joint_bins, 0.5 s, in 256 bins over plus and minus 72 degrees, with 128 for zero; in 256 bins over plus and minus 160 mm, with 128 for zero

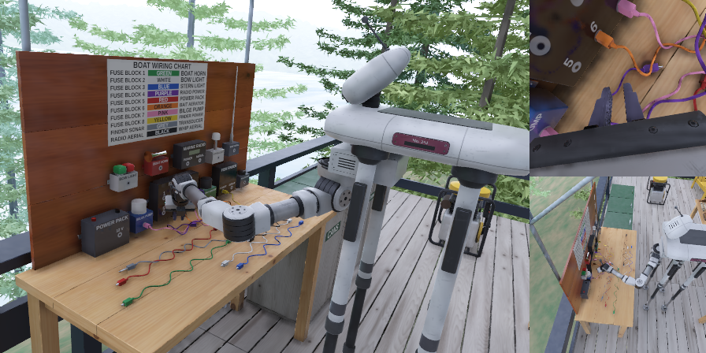R joints -67 81 90 97 88 59 19, 828 81 61, 39 -40 -83, -71 -70 1, 19. Torso joints 621. Base. Camera -141 1242 732, 44 -85 -30, -87 -49 11

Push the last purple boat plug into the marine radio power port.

129 127 127 125 126 129 133 44 128 128 128 128
